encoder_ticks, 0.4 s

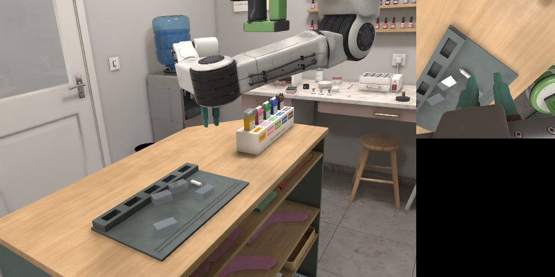R joints -83 80 88 115 -82 -95 -6, 679 165 190, 1 0 -100, -43 -90 0, 24. Torso joints 527. Base. Camera -157 830 531, 74 -58 -35, -63 -77 -6
1102,2963,3050,3355,1115,961,1982,24,527,0,0,2048

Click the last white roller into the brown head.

999,2919,3097,3299,1177,996,1942,24,527,0,0,2048
